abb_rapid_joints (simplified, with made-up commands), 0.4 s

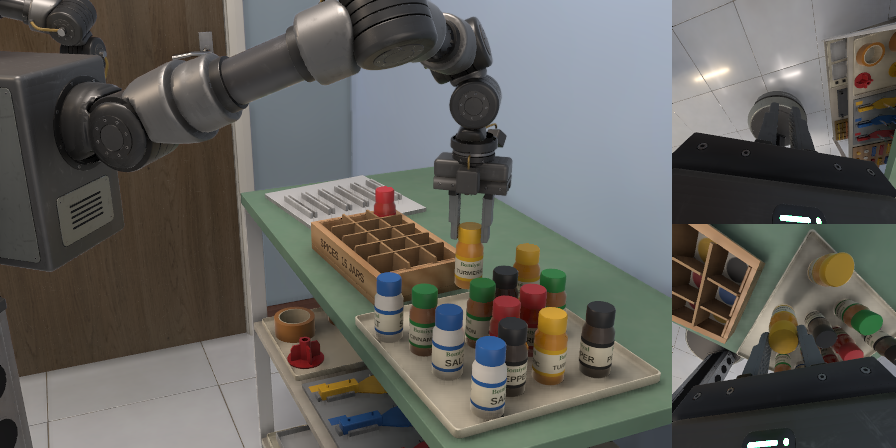R joints 1 115 -21 96 -68 22 96, 319 -681 924, 0 0 -100, -2 -100 0, 36. L joints 116 21 -115 102 -70 21 0, 526 167 932, 0 0 -100, 19 -98 0, 16. Torso joints 641. Base. Camera -790 -868 1375, 87 32 -36, 34 -94 -2
T_ROB_R: MoveAbsJ [0.9,114.6,-20.8,95.9,-67.9,22.3,96.5], v10, fine, tool0;
T_ROB_R: g_MoveTo 36.2;
T_ROB_L: MoveAbsJ [116.3,20.6,-115.1,101.8,-69.9,20.8,0.4], v10, fine, tool0;
T_ROB_L: g_MoveTo 16.3;
Set_torso [640.5];
Set_base [0.0,0.0,0.0];

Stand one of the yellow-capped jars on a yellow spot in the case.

T_ROB_R: MoveAbsJ [-7.1,121.0,-7.5,99.0,-69.7,27.9,104.9], v200, fine, tool0;
T_ROB_R: g_MoveTo 31.6;
T_ROB_L: MoveAbsJ [116.4,20.6,-115.1,101.7,-69.9,20.9,0.3], v10, fine, tool0;
Set_torso [639.1];
